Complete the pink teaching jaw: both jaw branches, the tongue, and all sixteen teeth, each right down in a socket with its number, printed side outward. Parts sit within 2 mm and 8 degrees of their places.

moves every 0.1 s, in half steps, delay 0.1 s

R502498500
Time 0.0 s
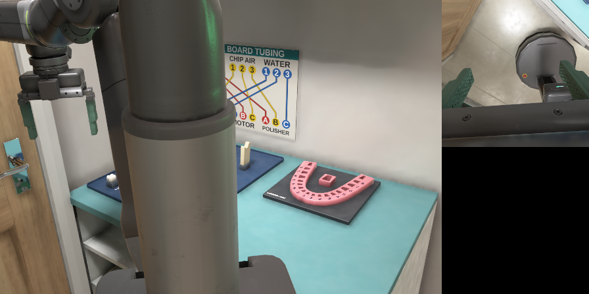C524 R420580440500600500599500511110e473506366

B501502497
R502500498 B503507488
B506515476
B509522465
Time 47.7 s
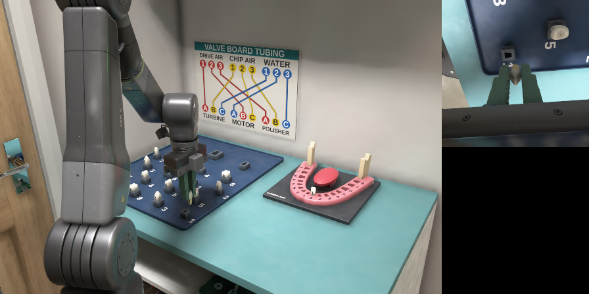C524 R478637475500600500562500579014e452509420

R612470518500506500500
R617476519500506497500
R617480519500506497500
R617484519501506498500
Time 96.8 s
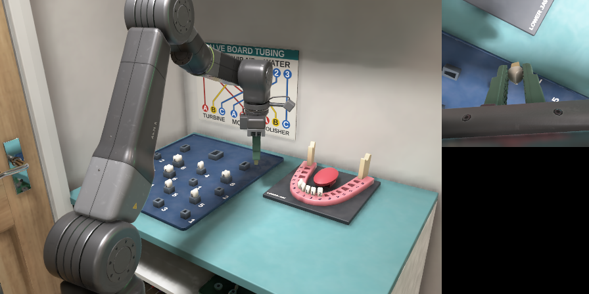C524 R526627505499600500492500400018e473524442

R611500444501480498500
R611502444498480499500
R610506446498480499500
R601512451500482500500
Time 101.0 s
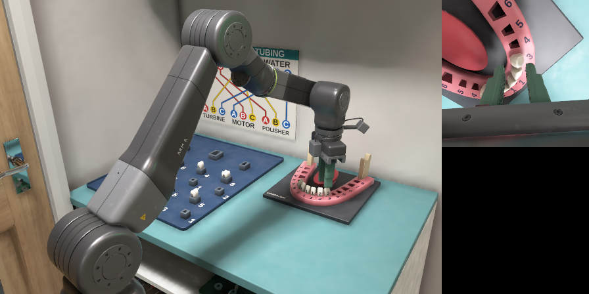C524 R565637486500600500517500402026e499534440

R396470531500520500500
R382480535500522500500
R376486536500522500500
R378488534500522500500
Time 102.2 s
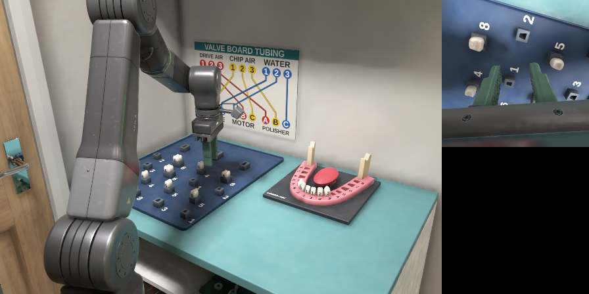C524 R484630510501600500465500406036e455518440

R378508534499524502500
R380510534499524502500
R380512534502522501500
R387518532502522501500
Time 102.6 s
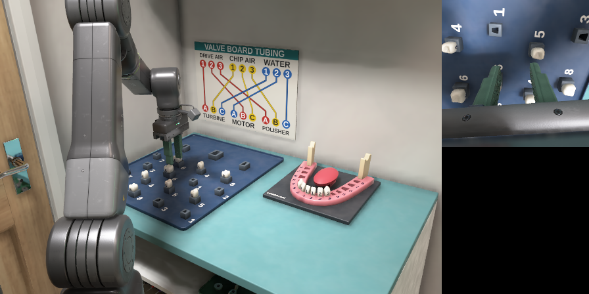C524 R457633518500600499449500414036e443520444

R397524529502520501500
R423528521502514501500
R456524511502508501500
R482516504
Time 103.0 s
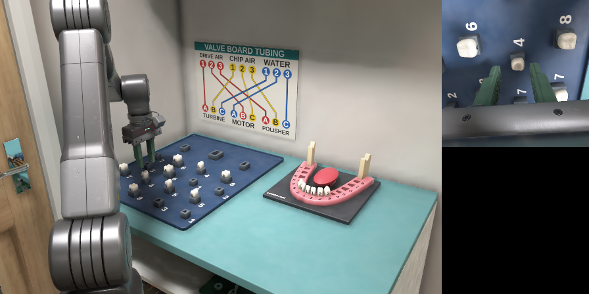C524 R439639523501600500439500421036e435525449

hold
R500500497
hold
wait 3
R504498495
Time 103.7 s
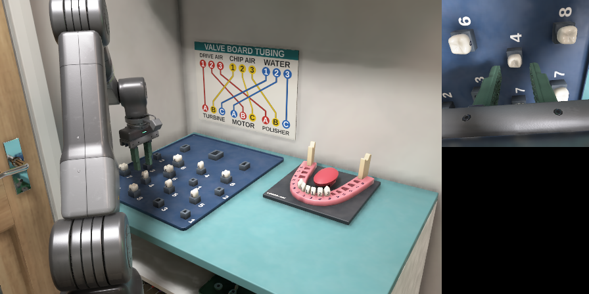C524 R439640524500600500439500421036e434525450

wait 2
R501498498
hold
R501500498
R500510497
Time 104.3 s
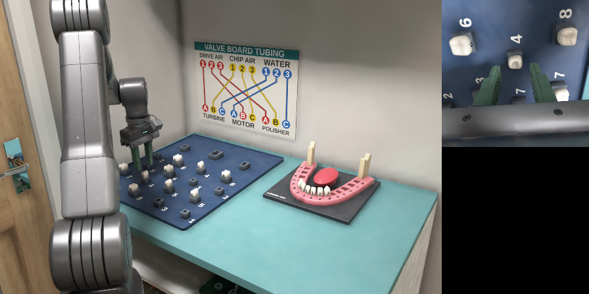C524 R439640523500600500439500421036e435525449

R500522497
R500528497
R501528498
R501522498
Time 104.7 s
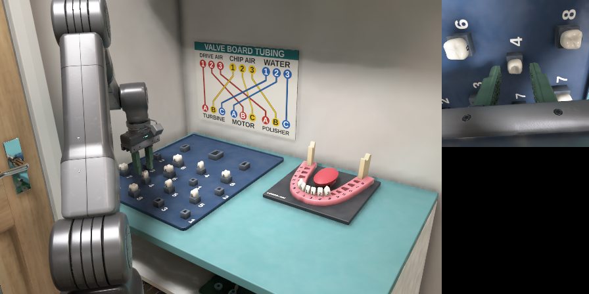C524 R439644523500600500439500421036e434527452

R500514497500502500464
R500506497
hold
hold
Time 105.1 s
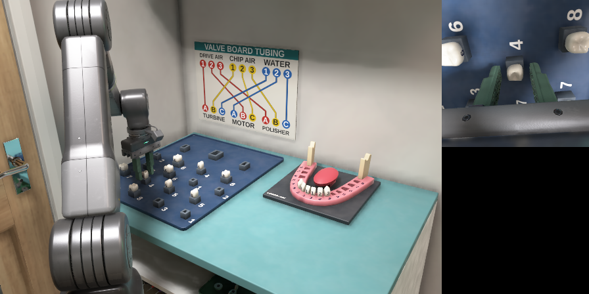C524 R439648523500600500439500421036e434528454

hold
hold
hold
R500490497
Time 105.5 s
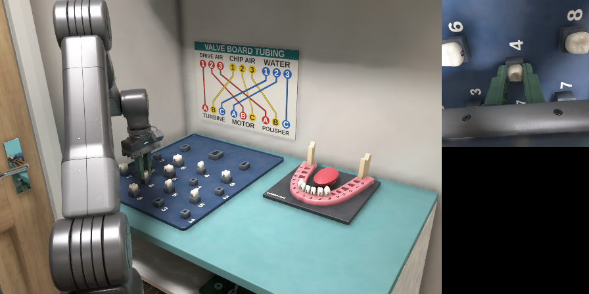C524 R439648523500600500439500421018e434528454

R500482497
R501472498
R505464496
R526458492500506500500
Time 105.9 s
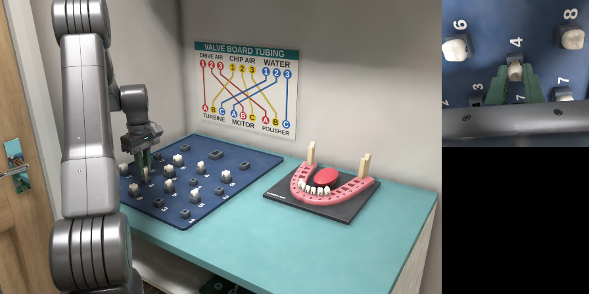C524 R439643523500600500439500421017e435526451

R554454489500514500500
R586458480500524500500
R608464478500530500500
R618470475500532500500
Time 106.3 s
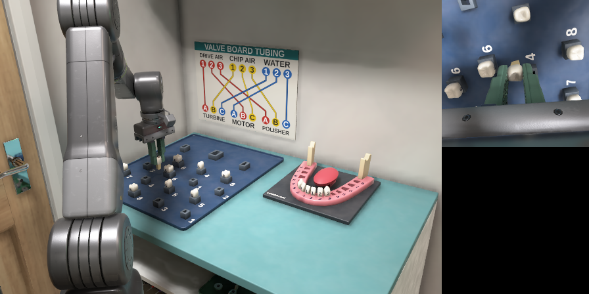C524 R454635520500600500428500430017e440522447

R621476474500532500500
R619480473498532499500
R621482474500534497500
R621484474501534498500
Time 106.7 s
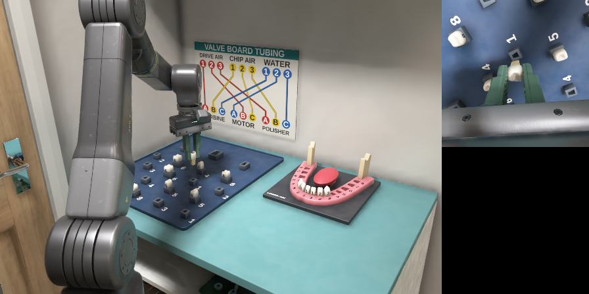C524 R484629515500600500411500454017e455520442

R621488475500532500500
R621490475498532499500
R621492474500534497500
R622494473501534498500
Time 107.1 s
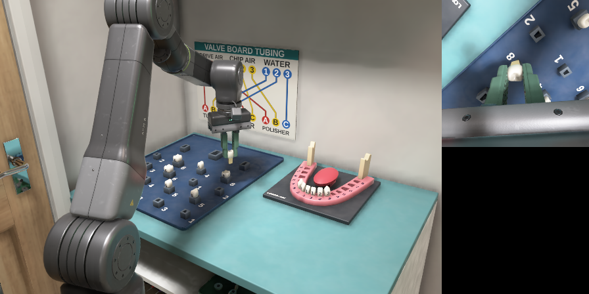C524 R511627509500600500403500478017e468522442

R621496474501532498500
R621500474498532499500
R618506475498532499500
R608514478501530498500
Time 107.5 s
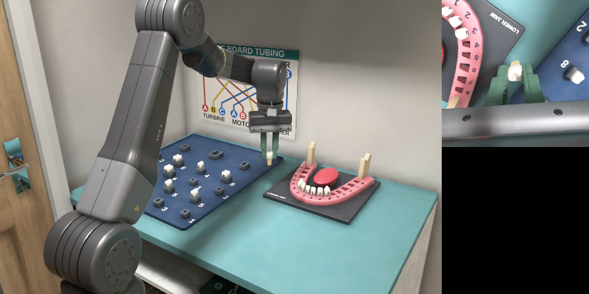C524 R535627505499600500400499500017e478526443

R591518480501526498500
R561520486500518500500
R530520493500508500500
R510512497500502497500
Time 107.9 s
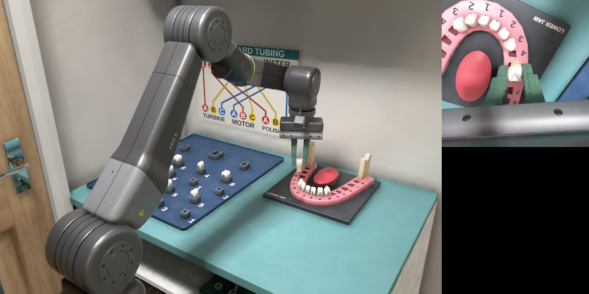C524 R552632501499600500401499517017e490532445

hold
hold
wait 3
R496500499
hold
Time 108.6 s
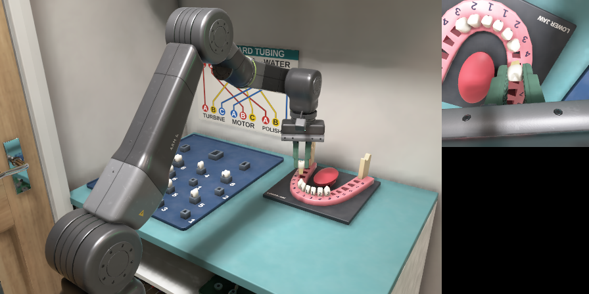C524 R553633501500600500401500517017e491533445

hold
hold
R498514499
R498528499
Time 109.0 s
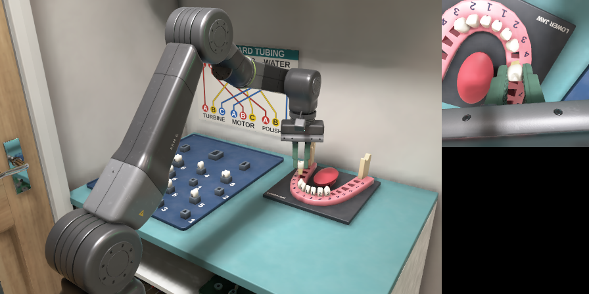C524 R553633501500600500401500517017e490533445

R498534499
R498530499
R498524499
R498520499
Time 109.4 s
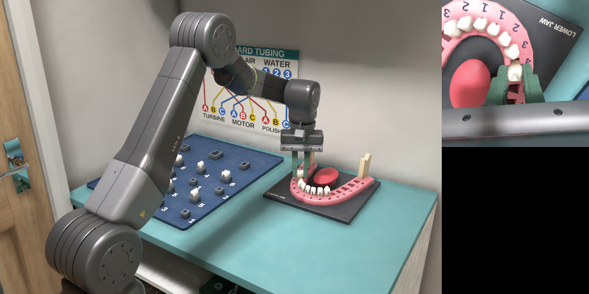C524 R553640501500600500401500517017e492536447

R498518499
R498516499
R498512499
R497508498
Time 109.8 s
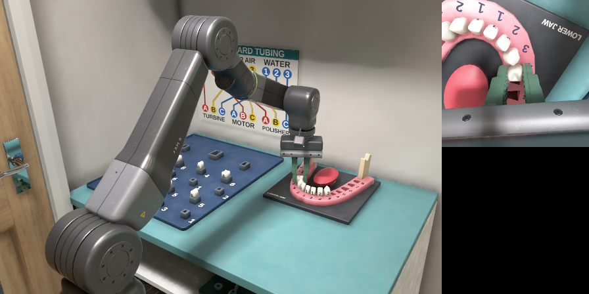C524 R553645501500600500401500517017e493538449

R497504498
hold
hold
R498500499500500503510
R498500499500500503508
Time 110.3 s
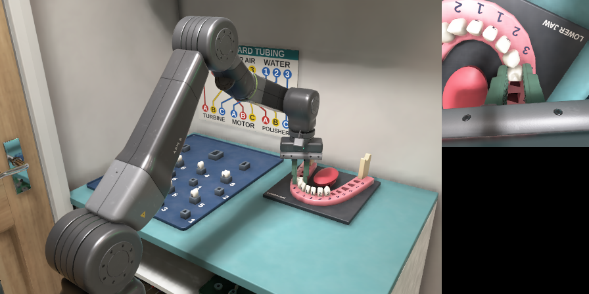C524 R553646501500600500401500517017e493538449

R498500499500500500500
hold
hold
R498498499
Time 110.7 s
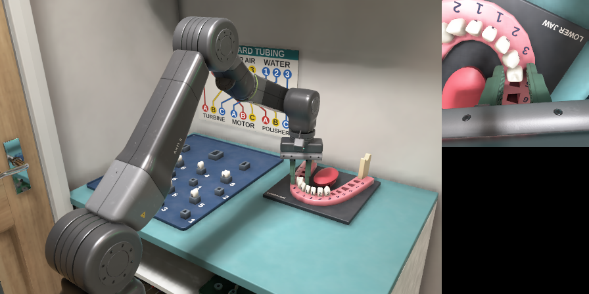C524 R553646501500600500401500517025e493538449

R498492499
R498484499
R498472499
R498460499
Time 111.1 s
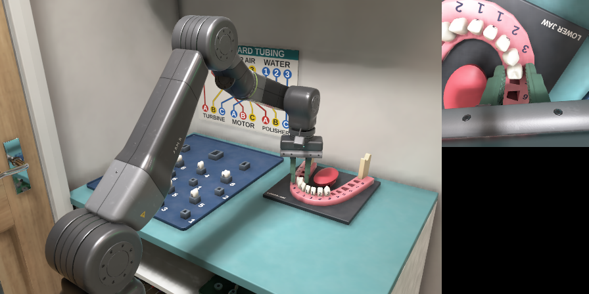C524 R553644501500600500401500517025e493537449

R486454505500496500500
R466456514500486500500
R438460528500474500510
R414470540500464500500
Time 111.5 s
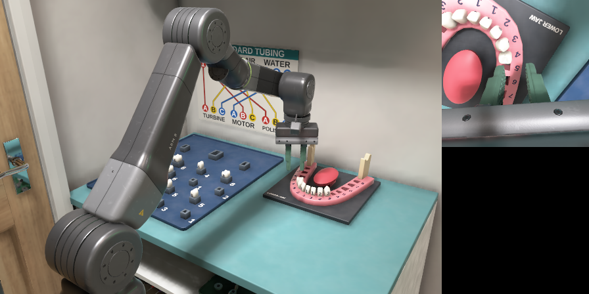C524 R545633505500600500400500506025e487532447

R401480547500458500500
R398488547500456500500
R398492547500456500500
R397496549500456500500
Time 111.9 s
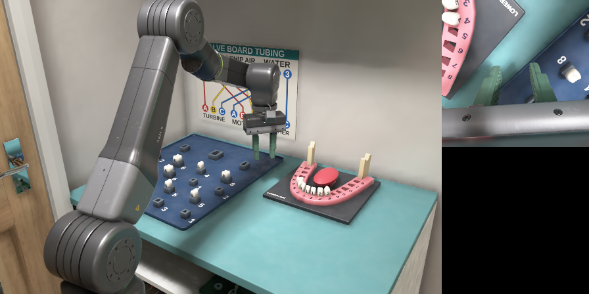C524 R523630516501600500404501473035e474529449

R397502549499454502500
R398504547500456503500
R398510547502456501500
R398514547502456501500
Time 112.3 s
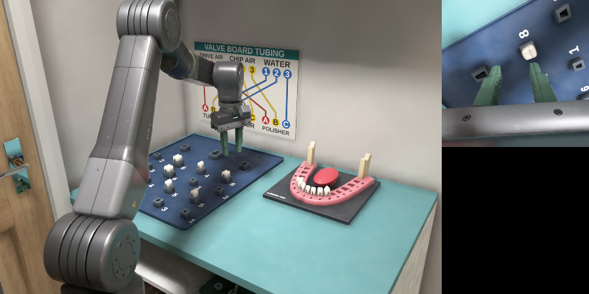C524 R503631526500600500416500445035e466529452

R406520543500460500500
R422526536500466500500
R445528526502476501500
R469526514502486501500
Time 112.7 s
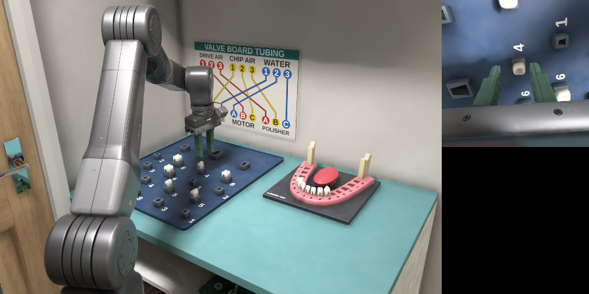C524 R483637536500600500437500423035e455533459

R488516503
hold
R500500497
hold
hold
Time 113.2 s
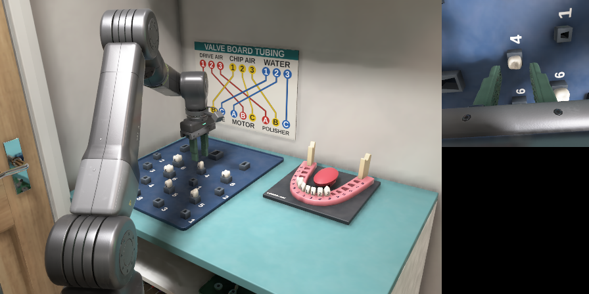C524 R481640536500600500438500421035e455534460

hold
hold
R502498497
hold
R502498497
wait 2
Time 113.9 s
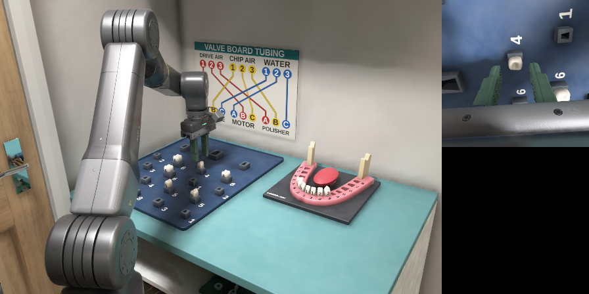C524 R481640536500600500438500421035e455534460

R500510497
R501522496500498500500
R501528496
R501526498
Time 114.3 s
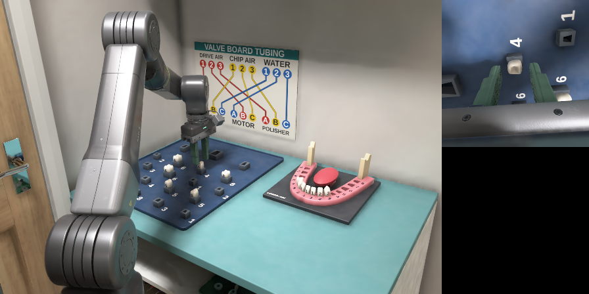C524 R481643536500600500439500421035e455535461

R501520498
R500514497500500500464
R500506497
hold
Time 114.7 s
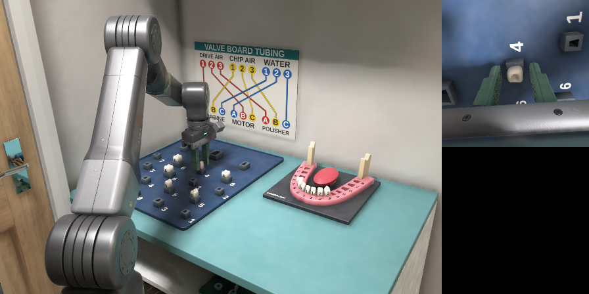C524 R481648536500600500439500421035e455537463

hold
hold
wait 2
R500492497
R500482497
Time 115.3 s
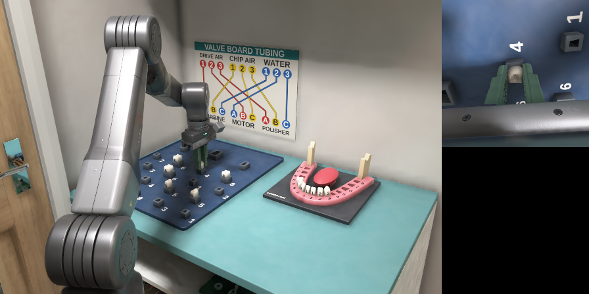C524 R481648536500600500439500421018e455537463

R501472498
R505464496
R525456484500492500500
R548450471500484500500
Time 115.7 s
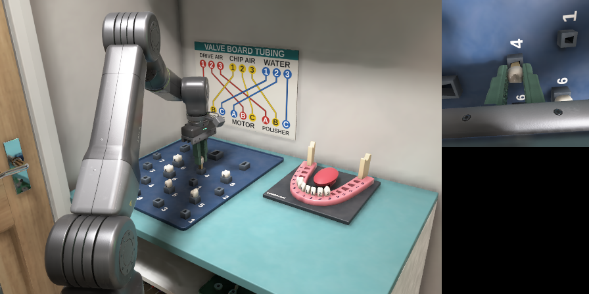C524 R482643536500600500439500421017e455535461

R577456456499474502500
R598462445500466500500
R608470439500462500500
R609474438500462500500
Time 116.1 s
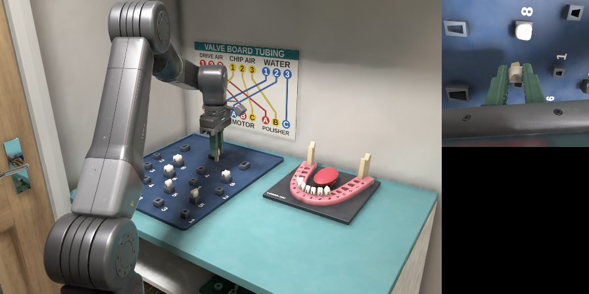C524 R501632526500600500459500409018e465528452

R610480439500462500500
R610482439498462499500
R609486438498462499500
R609488438500460500500
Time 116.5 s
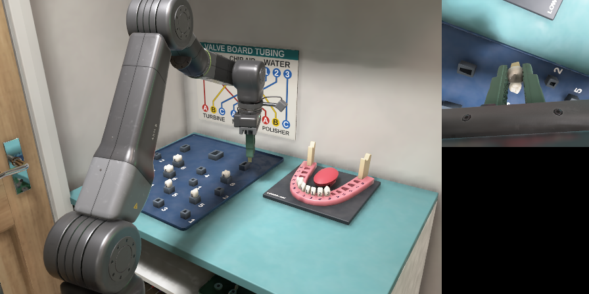C524 R525628512500600500487500401018e477527446

R610492439500460500500
R610494439498462499500
R609498438500462497500
R608504439501462498500
